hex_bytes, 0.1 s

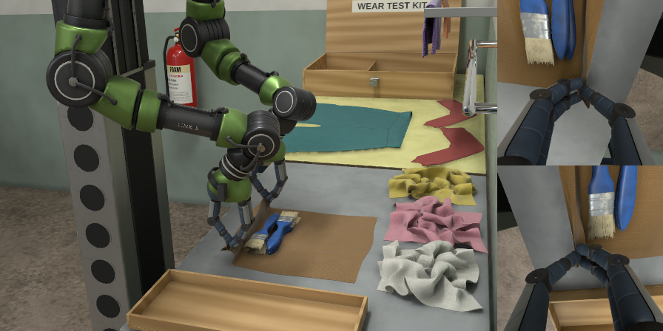R -60 557 1122, 0 100 0, 95 0 -32, 0, tips 0 -7 145, 12 3 147, -12 4 147. L 20 557 1349, 1 100 0, -95 0 33, 0, tips 0 8 145, 12 -4 146, -12 -3 147. Base. Camera 1405, -2 34 94, 100 5 0

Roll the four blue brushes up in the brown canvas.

8008287E4800800800FFF80080080080080080080080080080C7D57F2800800800FFF800800800800800800800800800800800800
